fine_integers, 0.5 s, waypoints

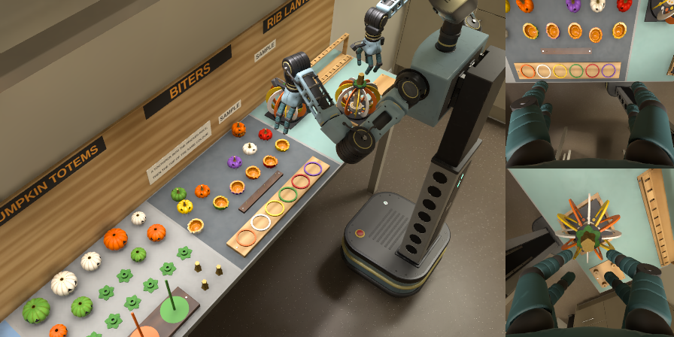R 351 -63 240, 0 -1 -100, 88 -48 1, 46, tips 19 -31 131, 19 31 131, -19 30 131, -19 -31 131. L 338 459 339, 0 0 -100, 0 -100 0, 112, tips 19 66 131, 19 -66 131, -19 -66 131, -19 66 131. Base. Camera -385 1499 1514, 44 -50 -75, -76 -64 -2
35071,-6342,24043,26935,15975,-46,4559,1904,-3102,13095,1857,3076,13124,-1857,3014,13083,-1857,-3052,13092,33819,45857,33914,31370,-11,33,11170,1857,6605,13107,1857,-6612,13103,-1857,-6612,13102,-1857,6606,13105,0,0,0

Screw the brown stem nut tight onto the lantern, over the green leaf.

37862,-26041,24484,26934,15979,-92,4554,1904,-3095,13098,1857,3103,13122,-1857,2957,13082,-1857,-2971,13109,33808,45789,33945,31382,-12,37,11170,1857,6605,13107,1857,-6612,13103,-1857,-6612,13102,-1857,6606,13105,1,10,0
